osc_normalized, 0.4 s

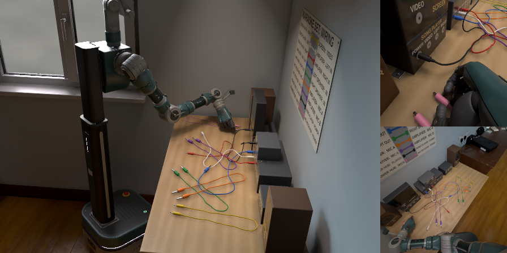R 590 -379 794, 42 -34 -85, -64 -77 0, 11, tips 17 29 106, 17 66 108, 6 43 74, -10 40 66, -21 39 60. Base. Camera -838 -1607 1767, 59 67 -46, 76 -65 2

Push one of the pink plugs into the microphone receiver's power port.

[0.003, -0.001, -0.095, 0.000, 0.000, 0.000, 0.77, 0.000, 0.000, 0.000, 0.000, 0.000, 0.000, 0.000, 0.000, 0.000, 0.000, 0.000, 0.000, 0.000, 0.000, 0.000, 0.000, 0.000, 0.000]
